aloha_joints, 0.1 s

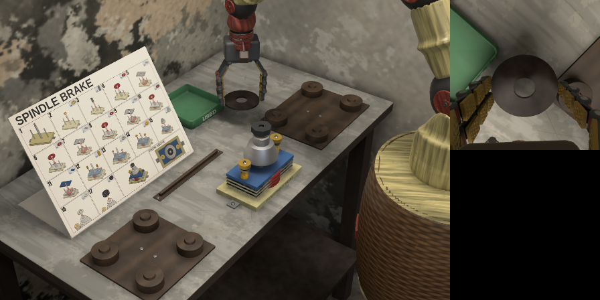R joints 37 33 30 75 0 43 35, 553 -388 70, -1 0 -100, -95 -32 1, 97. Torso joints 263. Base. Camera 223 1225 1072, 19 -79 -58, -97 -22 -1
[0.637, 0.569, 0.526, 1.306, -0.007, 0.746, 0.610, 0.74, 0.263, 0.000, 0.000, 0.000]

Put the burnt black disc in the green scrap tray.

[0.598, 0.665, 0.471, 1.189, -0.001, 0.813, 0.644, 0.62, 0.263, 0.000, 0.000, 0.000]
